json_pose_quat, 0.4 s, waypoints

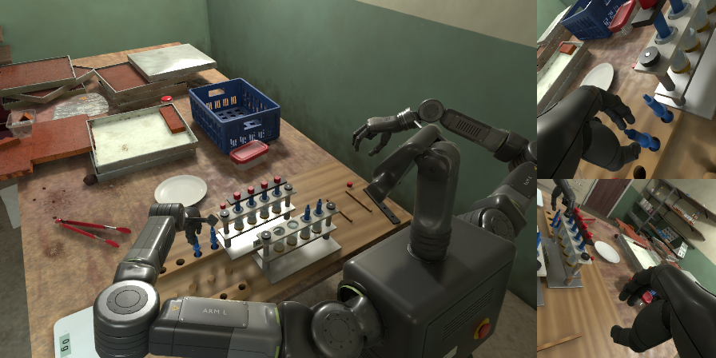R 502 -293 271, 23 25 -94, 63 70 34, 35, tips 15 21 125, 23 72 125, 6 72 125, -10 40 66, -21 39 60. L 581 283 118, 4 -3 -100, -83 56 -5, 25, tips 15 -27 124, 24 -67 125, 6 -67 125, -10 -40 66, -21 -39 60. Base. Camera -122 467 886, 66 -42 -62, -53 -85 1
{"right": {"position": [0.502, -0.293, 0.271], "rotation": [0.062, 0.353, 0.919, 0.161], "gripper": 0.035, "thumb": [0.015, 0.021, 0.125], "index": [0.023, 0.072, 0.125], "middle": [0.006, 0.072, 0.125], "ring": [-0.010, 0.040, 0.066], "little": [-0.021, 0.039, 0.060]}, "left": {"position": [0.581, 0.283, 0.118], "rotation": [0.012, -0.467, 0.884, -0.022], "gripper": 0.025, "thumb": [0.015, -0.027, 0.124], "index": [0.024, -0.067, 0.125], "middle": [0.006, -0.067, 0.125], "ring": [-0.010, -0.040, 0.066], "little": [-0.021, -0.039, 0.060]}, "base": [0.000, 0.000, 0.000]}

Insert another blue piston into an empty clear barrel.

{"right": {"thumb": [0.014, 0.021, 0.125], "middle": [0.007, 0.073, 0.125], "ring": [-0.010, 0.040, 0.067], "little": [-0.021, 0.039, 0.059]}, "left": {"position": [0.580, 0.283, 0.108], "gripper": 0.024, "thumb": [0.015, -0.028, 0.124], "index": [0.024, -0.066, 0.125], "middle": [0.006, -0.066, 0.125], "ring": [-0.010, -0.040, 0.065]}}
